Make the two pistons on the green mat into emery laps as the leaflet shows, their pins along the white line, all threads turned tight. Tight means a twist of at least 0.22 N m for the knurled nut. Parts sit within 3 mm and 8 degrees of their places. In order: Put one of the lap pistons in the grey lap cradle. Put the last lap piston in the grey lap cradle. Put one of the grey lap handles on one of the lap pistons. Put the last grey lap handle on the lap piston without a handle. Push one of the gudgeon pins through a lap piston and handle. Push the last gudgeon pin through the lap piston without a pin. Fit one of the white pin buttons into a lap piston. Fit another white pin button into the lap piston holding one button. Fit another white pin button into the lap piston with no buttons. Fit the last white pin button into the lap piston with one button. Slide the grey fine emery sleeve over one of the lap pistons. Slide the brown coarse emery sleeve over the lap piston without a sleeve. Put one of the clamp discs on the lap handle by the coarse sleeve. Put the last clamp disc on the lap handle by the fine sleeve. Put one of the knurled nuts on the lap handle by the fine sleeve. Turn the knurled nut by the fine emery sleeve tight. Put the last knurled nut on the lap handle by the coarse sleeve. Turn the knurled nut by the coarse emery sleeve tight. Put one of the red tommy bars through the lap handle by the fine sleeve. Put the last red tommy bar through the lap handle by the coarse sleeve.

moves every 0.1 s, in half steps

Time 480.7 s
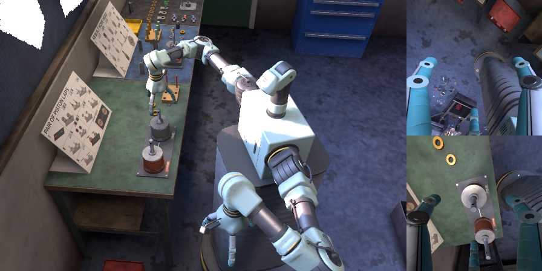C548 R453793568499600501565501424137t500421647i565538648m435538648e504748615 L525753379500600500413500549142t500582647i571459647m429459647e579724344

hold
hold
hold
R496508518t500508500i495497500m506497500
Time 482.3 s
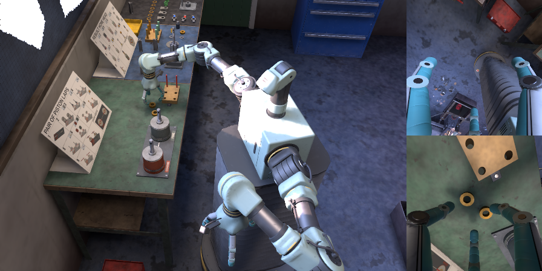C548 R438832620500600499545499411068t500452647i534520647m467519647e507757617 L525753380500600500413500549142t500582647i571459647m429459647e579724344

R487556544502504502500t500512500i495497500m504498500
R494532521t500512500i496498500
Rt500502499i495497499m505497499
Rt500505498i490494497m509494497
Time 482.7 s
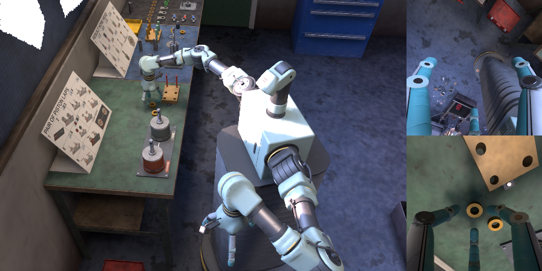C548 R436838624500600500544500410054t500461646i529517647m472516646e504760615 L525753380500600500413500549142t500582647i571459647m429459647e579724344

R502498498t500503499i497498499m502499499
Rt500508499i494496498m506497498
Rt500501501i505503501m495503501
hold
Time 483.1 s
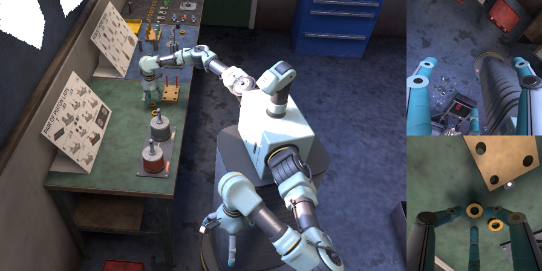C548 R436838624499600500544500410046t500467646i526515645m474515645e504760615 L525753380500600500413500549142t500582647i571459647m429459647e579724344

Rm495503502
hold
hold
R502506498500502500500
R504516499500502498500
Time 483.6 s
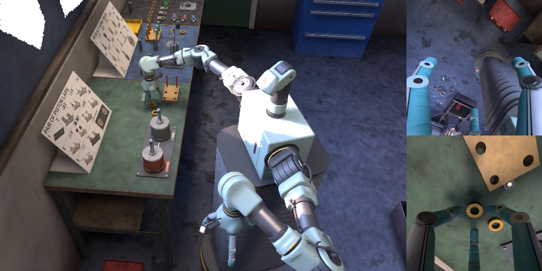C548 R436839624499600500544500410053t500466646i530517646m470517647e504760615 L525753380500600500413500549142t500582647i571459647m429459647e579724344

R504530499
R504536499
R502534498
R502524500
